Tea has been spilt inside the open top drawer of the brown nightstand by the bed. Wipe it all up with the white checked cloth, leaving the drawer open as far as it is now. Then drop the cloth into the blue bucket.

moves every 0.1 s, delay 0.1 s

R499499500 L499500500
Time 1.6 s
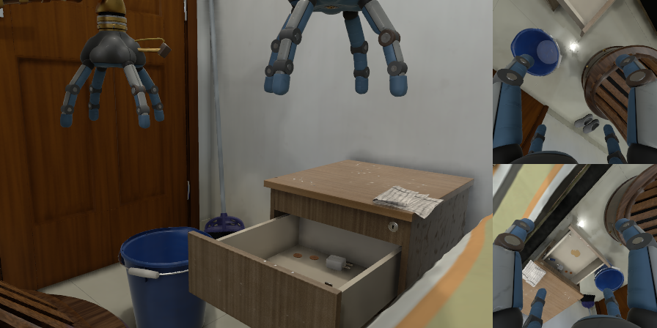C512 R530501403500600500428500569196t500390679i609500679m500609679r391500679e498434303 L429520470500600500572500431196t500610679i610500679m500390679r390500679e341459415

Re494505503
Re485513506
Re479517509
Re478518511 L499499500
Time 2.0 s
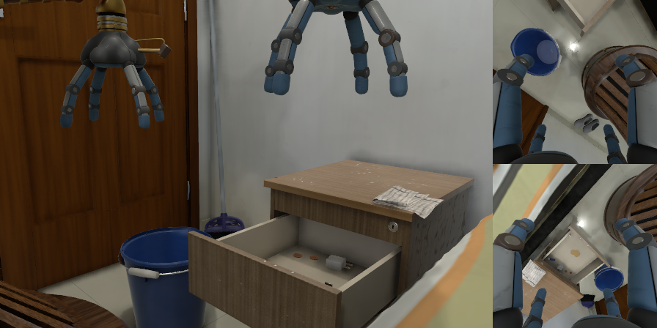C512 R530501402499600500428499569196t500390679i609500679m500609679r391500679e493439306 L428520470500600500572500431196t500610679i610500679m500390679r390500679e341459415

Re478517512
Re479516513
Re479515513
Re479515514
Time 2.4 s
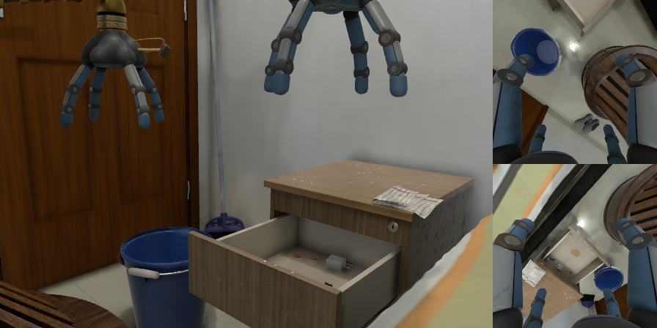C512 R530501403499600501428499569196t500390679i609500679m500609679r391500679e483446311 L429520470500600500572500431196t500610679i610500679m500390679r390500679e341459415

Re480514515
Re480513516
Re480512516
Re481511517
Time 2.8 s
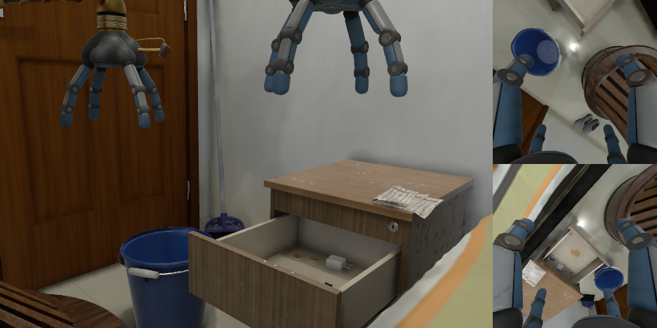C512 R530501402499600501428499569196t500390679i609500679m500609679r391500679e476451316 L429520470500600500572500431196t500610679i610500679m500390679r390500679e341459415

Re481510517
Re482509517
Re483509517
Re483508518
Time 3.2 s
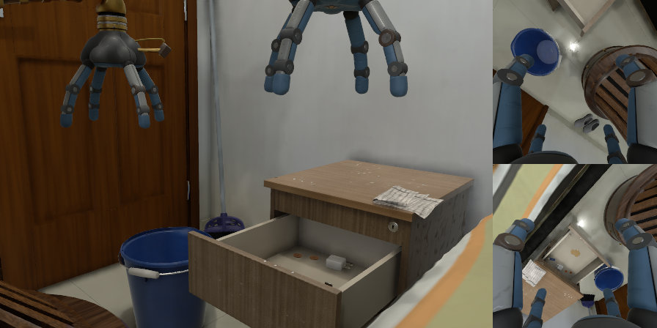C512 R530501402499600500428499569196t500390679i609500679m500609679r391500679e466456325 L428520470500600500572500431196t500610679i610500679m500390679r390500679e341459415

Re484507518
Re485506517
Re486506517
Re487505516
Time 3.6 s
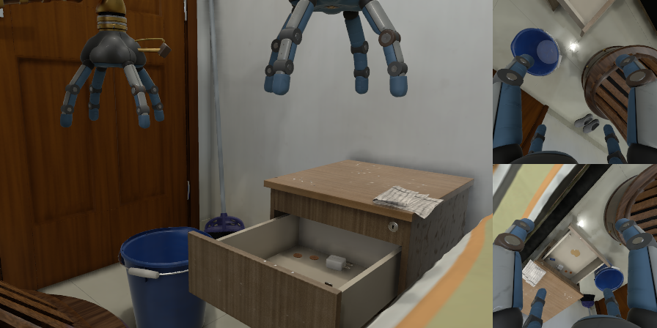C512 R530501403500600500428499569196t500390679i609500679m500609679r391500679e459459332 L428520470500600500572500431196t500610679i610500679m500390679r390500679e341459415

Re488504515
Re489503514
Re490503513
Re492502512
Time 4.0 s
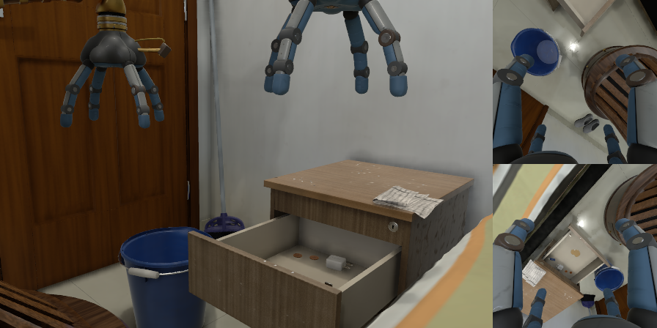C512 R530501403500600500428499569196t500390679i609500679m500609679r391500679e454460338 L428520470500600500572500431196t500610679i610500679m500390679r390500679e341459415

Re492502511
Re493502510
Re494501509
Re495501509
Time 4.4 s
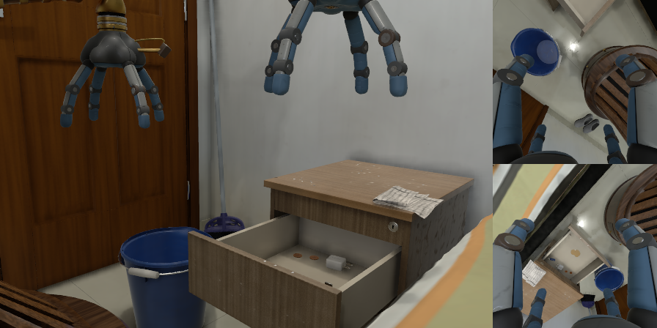C512 R530501402500600500428500569196t500390679i609500679m500609679r391500679e452461341 L428520470500600500572500431196t500610679i610500679m500390679r390500679e341459415

hold
Re496501507
hold
Re496501507
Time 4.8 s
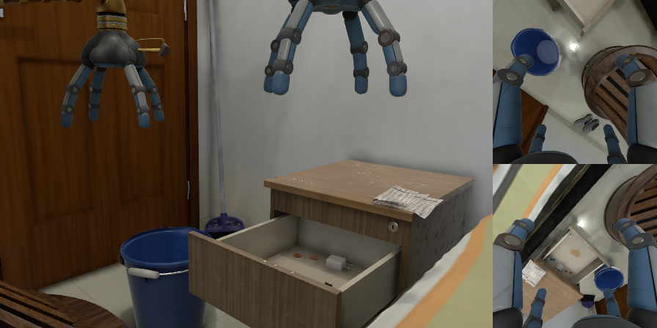C512 R530501402500600500428500569196t500390679i609500679m500609679r391500679e450461344 L428520470500600500572500431196t500610679i610500679m500390679r390500679e341459415

hold
R499499500e497500506
Re496500506
hold
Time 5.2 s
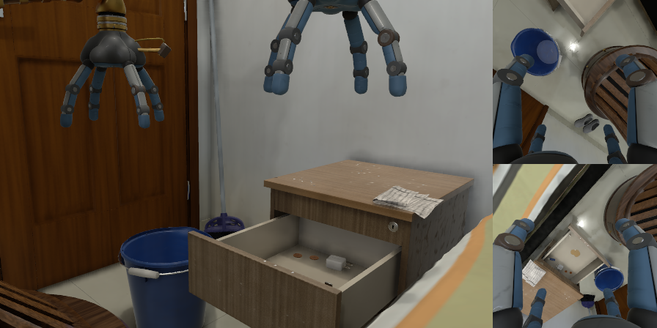C512 R530501403500600500428500569196t500390679i609500679m500609679r391500679e448461346 L428520470500600500572500431196t500610679i610500679m500390679r390500679e341459415

hold
Re497501505
hold
hold
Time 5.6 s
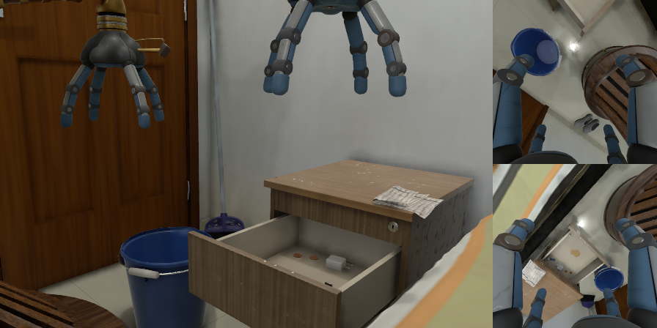C512 R530501402500600500428500569196t500390679i609500679m500609679r391500679e447461347 L428520470500600500572500431196t500610679i610500679m500390679r390500679e341459415

Re498500505
hold
hold
Re498500504
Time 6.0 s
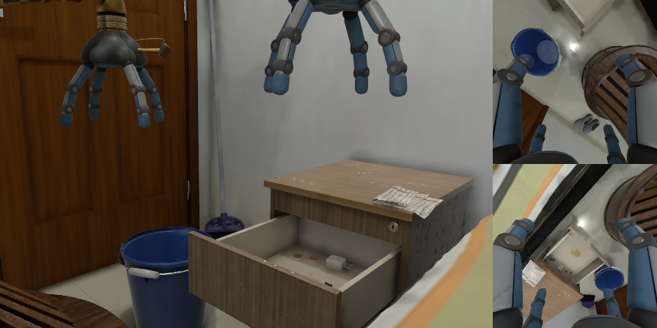C512 R530501402500600500428500569196t500390679i609500679m500609679r391500679e447461349 L428520470500600500572500431196t500610679i610500679m500390679r390500679e341459415

hold
hold
Re498500504
hold
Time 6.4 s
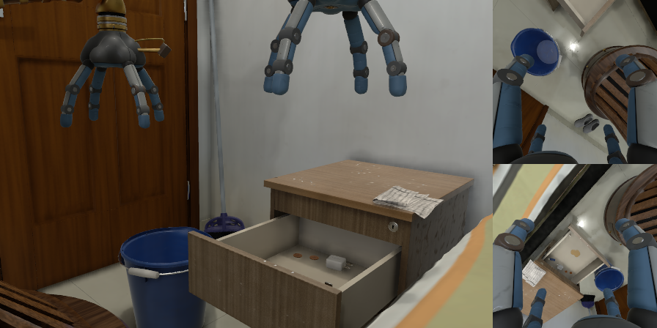C512 R530501403500600500428500569196t500390679i609500679m500609679r391500679e446461350 L428520470500600500572500431196t500610679i610500679m500390679r390500679e341459415

hold
hold
Re498500504
hold
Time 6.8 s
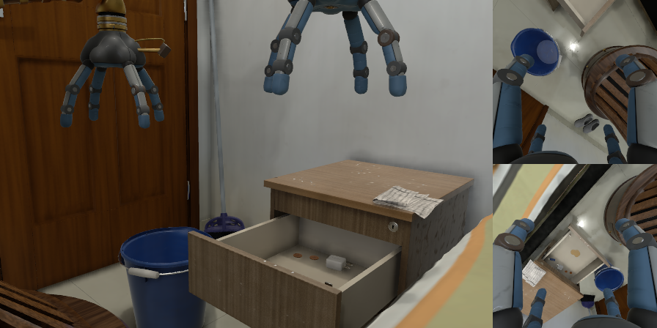C512 R530501403500600500428500569196t500390679i609500679m500609679r391500679e446461350 L428520470500600500572500431196t500610679i610500679m500390679r390500679e341459415

R500499500t500502500i498500500m500498500r502500500 L498500500
R504499507500498500500t500508500i492500500m500492500r508500500 L492500505
R511498513500495500500t500512500i488500500m500488500r512500500 L483499510
R518498520500493500500t500510500i489500500m500489500r511500500 L472499517
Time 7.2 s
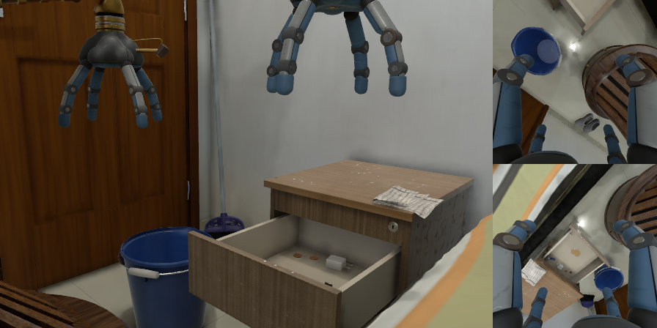C512 R533500405500600500425500567183t500399679i601500679m500601679r399500679e448461354 L425520472500600500572500431196t500610679i610500679m500390679r390500679e340458414

R523497527500491500500t500508500i489500500m500489500r511500500 L464500523
R526497530500490499500t500505500i489500500m500489500r511500500 L459500526
R527497530500490499500t500505500i489500500m500489500r511500500e532494519 L456500526
R527497529501490500500t500506500i489500500m500489500r511500500 L455500527
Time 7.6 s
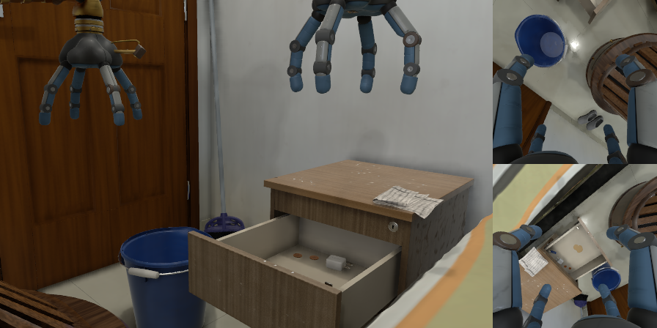C512 R544500418500600499417500555160t500408679i587500679m500587679r413500679e461459363 L408520483500600499572499431196t500610679i610500679m500390679r390500679e335457409

R528496528501489500500t500507500i489500500m500489500r511500500 L455500527
R527496530501489499500t500508500i489500500m500489500r511500500 L456499527
R527497529500490499500t500509500i489500500m500489500r511500500 L457500527
R526497529500490499500t500509500i489500500m500489500r511500500 L459500526
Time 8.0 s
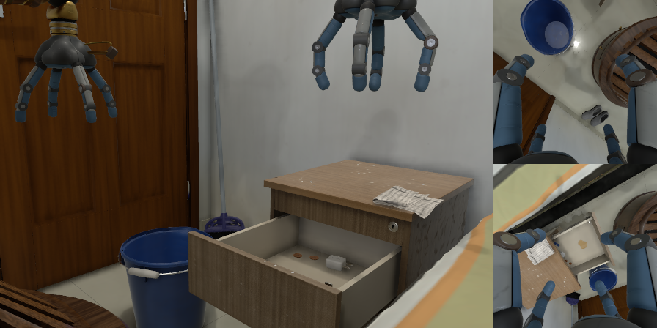C512 R557499431499600499409500541137t500418679i574500679m500574679r426500679e476454372 L388520495501600499572499431196t500610679i610500679m500390679r390500679e334456407

R526497530501490499500t500509500i488500500m500488500r512500500 L462500523
R527497530501490499500t500509500i488500500m500488500r512500500 L471500517
R527496529501490499500t500509500i488500500m500488500r512500500 L480499512
R527496529501490499500t500511500i487500500m500487500r513500500 L490499506
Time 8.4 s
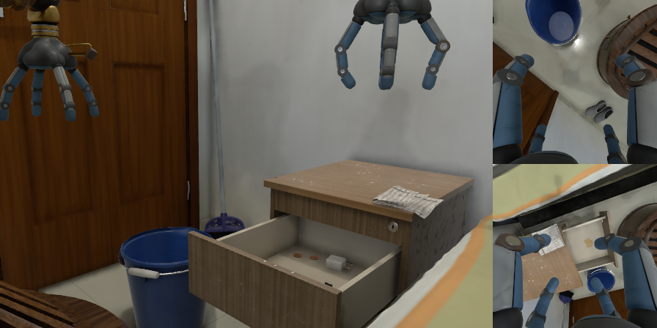C512 R567498443499600499404500528114t500428679i562500679m500562679r438500679e486449379 L376520503500600499572499431196t500610679i610500679m500390679r390500679e335456408

R527497529501490499500t500512500i487500500m500487500r513500500
R527497529501490499500t500512500i488500500m500488500r512500500 L499500500
R526496529501490499500t500513500i494500500m500494500r506500500
R525496528501490499500t500513499i496500499m500496499r504500499
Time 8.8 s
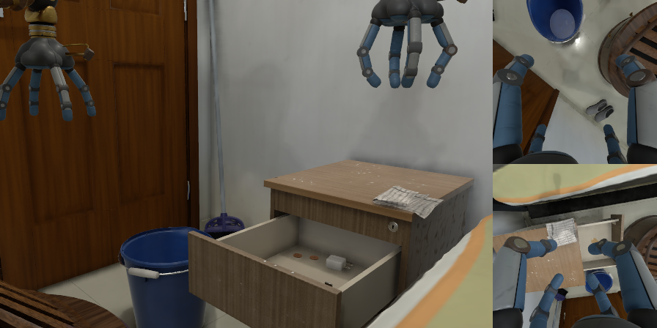C512 R581497458499600499401499510082t500445679i546500679m500546679r454500679e502435391 L375520504500600500572500431196t500610679i610500679m500390679r390500679e335456409

R524497526501491499500t500503499i496500499m500496499r504500499 L500499499
R519497521501493499500t500509497i483500495m500483495r517500495
R513497515501495499500t500504500i499500500m500499500r501500500
R506498507501497499500t500503501
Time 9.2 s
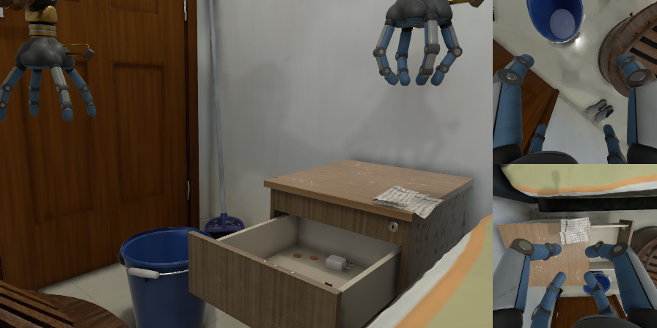C512 R590496467499600499400499499061t500455677i536500677m500536677r464500677e512423399 L375520504500600500572500431196t500610679i610500679m500390679r390500679e335456408

R502498502t500499501i506500502m500506502r494500502
Rt500501501i504500501m500504501r496500501
Rt500502500
R499500499
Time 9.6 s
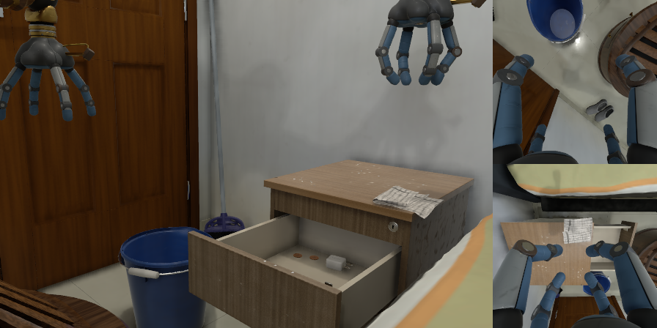C512 R591496468500600500400500498068t500456679i543500679m500543679r457500679e512423399 L375520504500600500572500431196t500610679i610500679m500390679r390500679e335456408

hold
hold
R498499499
hold
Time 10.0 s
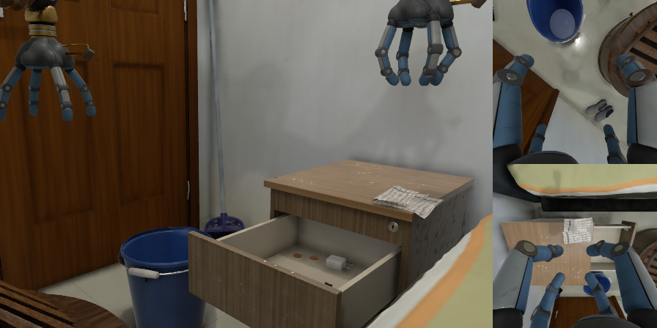C512 R591496468500600500400500498068t500456679i544500679m500544679r456500679e512423399 L375520504500600500572500431196t500610679i610500679m500390679r390500679e335456408

R499499499
hold
hold
R499500499 L499501500
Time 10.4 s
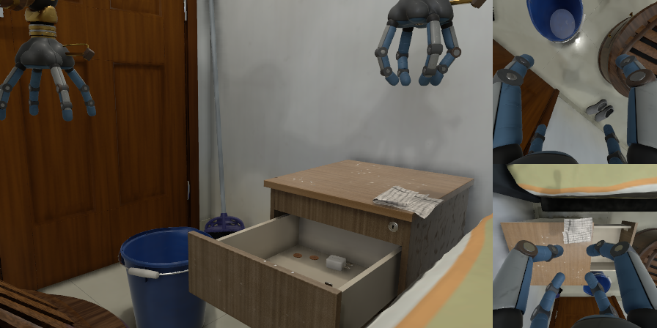C512 R591496468500600500400500498068t500456679i544500679m500544679r456500679e512423399 L375520504500600500572500431196t500610679i610500679m500390679r390500679e335456408

R499503499e501502503 L499504500e498505503
R499508499e501508503 L500509499e498511503
R499514500e501513502 L500514499e500516502
R499518500e502516502 L500518500e501519502
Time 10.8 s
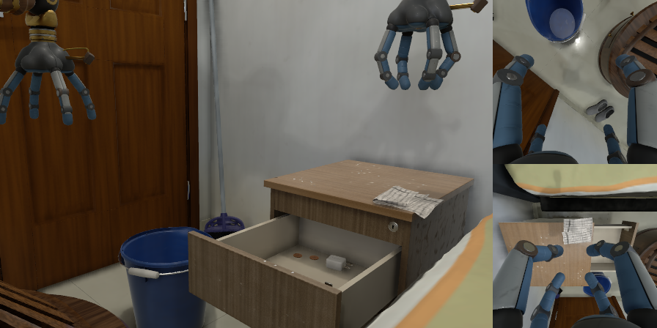C512 R591500468500600500400500498068t500456679i544500679m500544679r456500679e511427399 L375524504500600500572500431196t500610679i610500679m500390679r390500679e334460409

R499522499e501518502 L500523500e501521502
R500524499e501518502 L499526499e501521501
R499522499e502518501 L499522499e501521501
R499519500e502518501 L500519500e501521502
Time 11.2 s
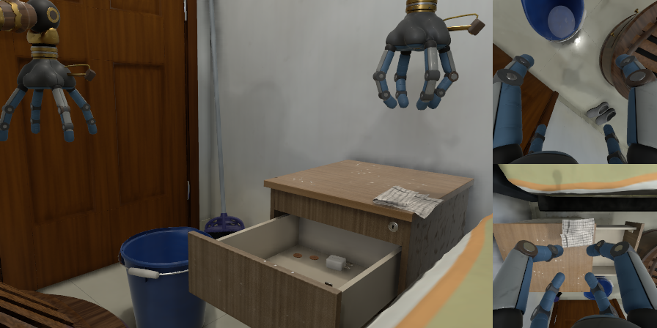C512 R591511468500600500400500498068t500456679i544500679m500544679r456500679e511436399 L375535504500600500572500431196t500610679i610500679m500390679r390500679e334469409

R500518499e501518502 L500519500e501521502
R500519499e501518502 L499520499e501521501
R499520500e501518502 L499521499e501521501
R499518500e501518501 L500519500e501521502
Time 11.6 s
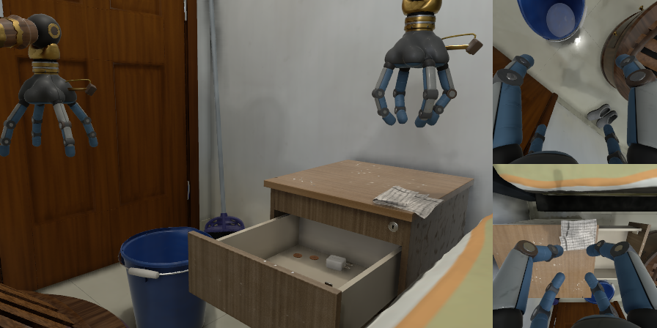C512 R591520468500600500400500498068t500456679i544500679m500544679r456500679e511445400 L375544504500600500572500431196t500610679i610500679m500390679r390500679e334478409

R499518499e501518501 L500519500e501521502
R499518499e501518501 L499519500e501521502
R499519500e501518502 L499519499e501521501
R500519500e502518502 L500519499e501521501
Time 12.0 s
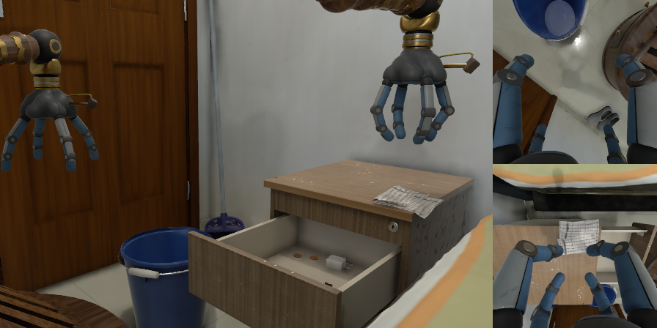C512 R591529468500600500400500498068t500456679i544500679m500544679r456500679e511454400 L375553504500600500572500431196t500610679i610500679m500390679r390500679e334487409

R499519499e501518501 L500520500e501521502
R499518499e501518501 L500519500e501520502
R500518499e501517501 L499519500e501520501
R500519499e502517502 L499519499e500520501
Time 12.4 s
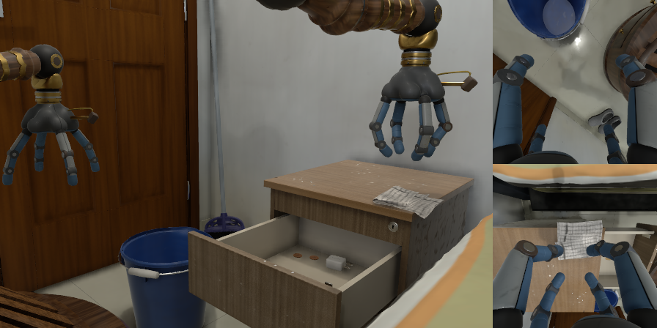C512 R591538468500600500400500498068t500456679i544500679m500544679r456500679e511463399 L375561504500600500572500431196t500610679i610500679m500390679r390500679e334496409

R499519500e501518502 L500519499e500520502
R499518500e501518501 L500519500e501521502
R499516499e501518501 L500517500e501521502
R500513499e501518501 L500514500e501520502
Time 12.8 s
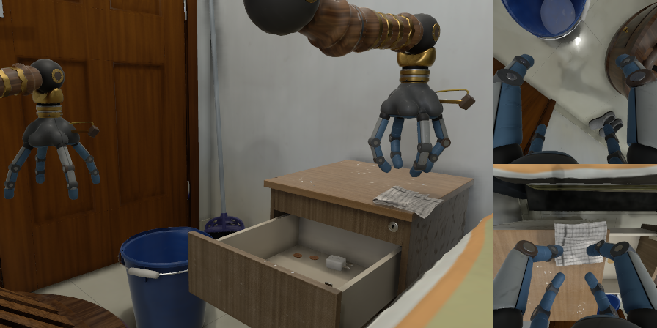C512 R591546467500600500400500498068t500456679i544500679m500544679r456500679e511472399 L375570504500600500572500431196t500610679i610500679m500390679r390500679e334505409

R499508500e501512501 L499509500e501515501
R499503500e501504501 Le501507501
hold
L500501499
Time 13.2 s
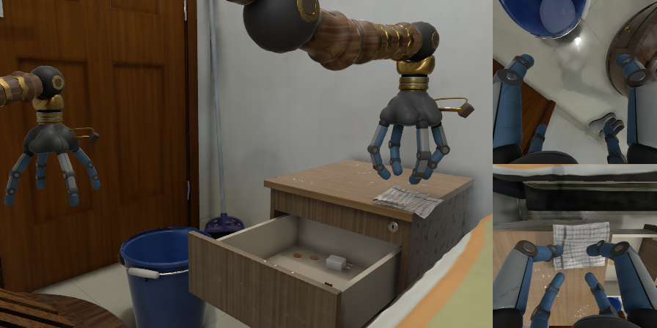C512 R591548468500600500400500498068t500456679i544500679m500544679r456500679e511476399 L375572504500600500572500431196t500610679i610500679m500390679r390500679e334509409

hold
hold
R500509494
R500518490
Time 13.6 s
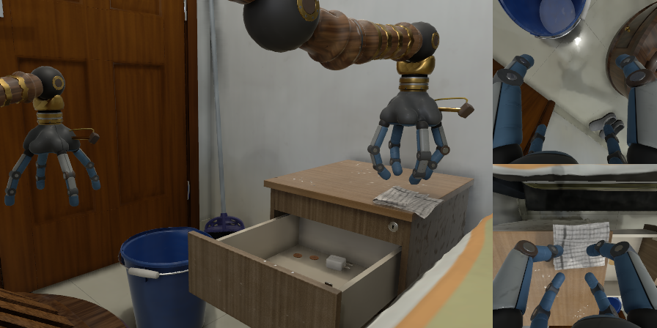C512 R591550467500600500400500498068t500456679i544500679m500544679r456500679e511476399 L375572504500600500572500431196t500610679i610500679m500390679r390500679e334509409

R499522490
R499519493
R499515496
R499511498
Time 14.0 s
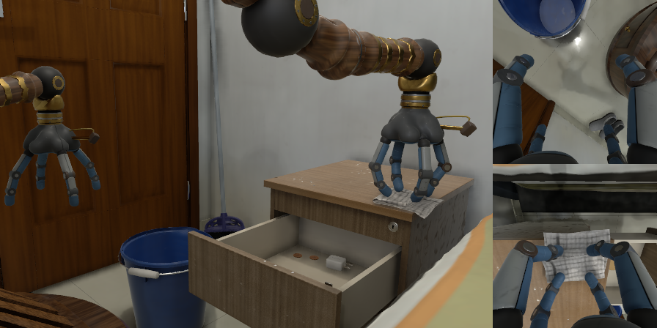C512 R591559464500600500400500498068t500456679i544500679m500544679r456500679e511478397 L375572504500600500572500431196t500610679i610500679m500390679r390500679e334509409

R500505499
R499503499500500500500
hold
R499503499
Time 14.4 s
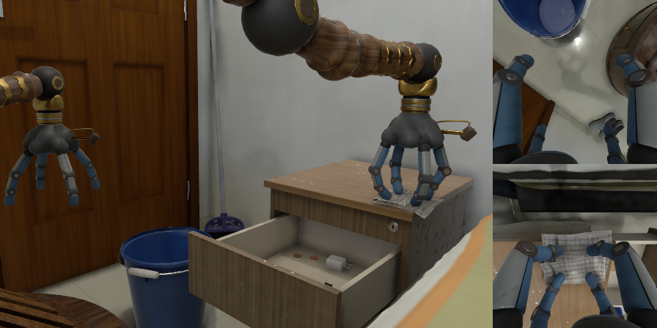C512 R591559464500600500400500498068t500456679i544500679m500544678r457500678e511477398 L375572504500600500572500431196t500610679i610500679m500390679r390500679e334509409

Rt500502500i497500500m499498500r502500500
Rt500505500i495500500m500496500r504500500
hold
Rt500505500i495500500m500496501r504500501
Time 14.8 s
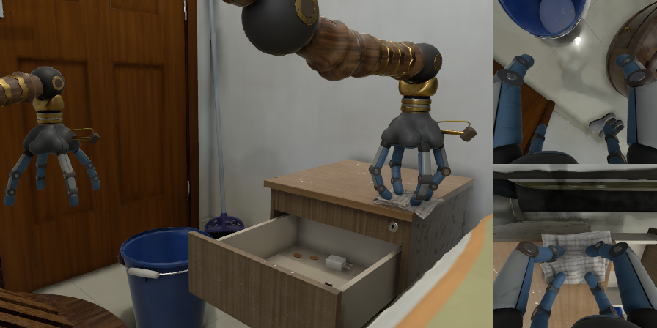C512 R591560464500600500400500498062t500460679i540500679m500541678r459500678e511477398 L375572504500600500572500431196t500610679i610500679m500390679r390500679e334509409

Rt500505500i495500500m500497501r504500501
Rt500505500i495500500m500496500r504500500
Rt500505500i495500500m500495500r505500500
Rt500505500i495500500r505500500
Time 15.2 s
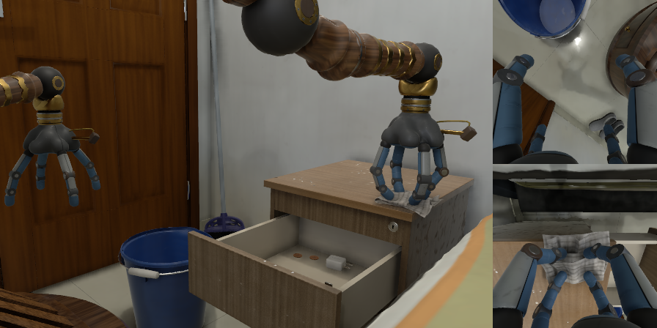C512 R591559464500600500400500498052t500466679i535500679m500537678r464500678e511477398 L375572504500600500572500431196t500610679i610500679m500390679r390500679e334509409

Rt500505500i495500500m500496500
Rt500505500i495500500m500496501r504500501
Rt500505500i495500500r504500501
Rt500505500i495500500m500496501r504500500
